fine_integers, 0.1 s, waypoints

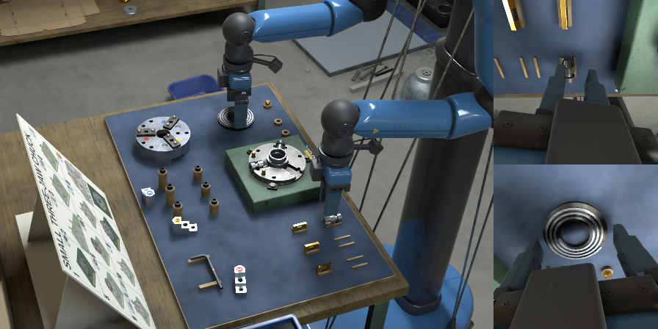R 362 -206 44, 0 0 -100, -18 -98 0, 94. L 297 173 62, 0 0 -100, -20 -98 0, 28. Base. Camera 933 1249 1250, -29 -69 -66, -93 35 4
36228,-20643,4418,31273,-2872,-17,9396,29715,17281,6192,31228,-3201,-52,2832,0,0,0

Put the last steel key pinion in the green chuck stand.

36237,-20649,4371,31271,-2822,-14,9396,29062,18383,5192,31442,-40,42,2832,-56,-51,-3
